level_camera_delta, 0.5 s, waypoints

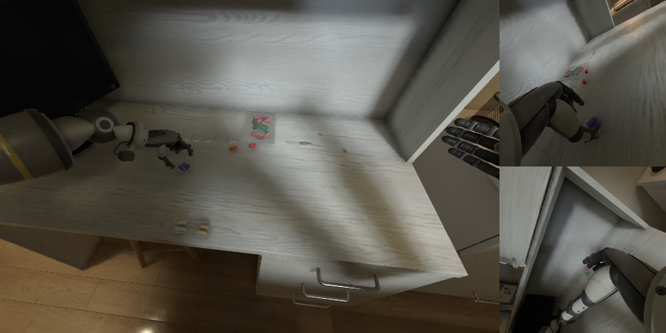R 297 180 200, -90 -11 42, 35 40 85, 81, tips 13 -10 103, 18 89 104, 3 90 105, -11 90 102, -24 88 86. L -194 435 383, 21 98 -3, -77 14 -63, 31, tips 12 -9 105, 13 -70 105, 5 -37 62, -8 -34 55, -18 -33 50. Camera 1231, 0 77 63, 100 0 0

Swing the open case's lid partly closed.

R500500500 L515494521498568507501t500500500i500500500m500500500r500500500l501500500
